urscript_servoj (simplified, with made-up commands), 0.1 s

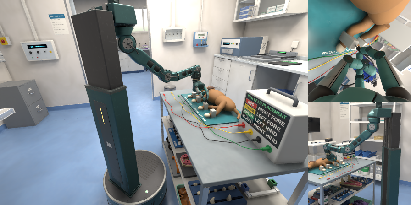R joints 31 42 58 -17 -101 92, 429 -393 91, -50 -66 -55, -33 -45 83, 18, tips 0 30 105, 10 6 154, -9 5 155. Torso joints 622. Base. Camera -553 -673 518, 72 55 -42, 59 -81 -5
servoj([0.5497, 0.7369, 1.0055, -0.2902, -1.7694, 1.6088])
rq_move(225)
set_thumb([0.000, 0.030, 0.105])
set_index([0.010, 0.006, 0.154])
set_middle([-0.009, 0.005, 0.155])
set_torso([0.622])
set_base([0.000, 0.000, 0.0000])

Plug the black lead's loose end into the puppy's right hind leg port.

servoj([0.5505, 0.7375, 0.9915, -0.2878, -1.7571, 1.6112])
rq_move(250)
set_thumb([0.000, 0.030, 0.106])
set_index([-0.006, -0.003, 0.145])
set_middle([0.006, -0.003, 0.146])
set_base([0.000, 0.000, 0.0003])
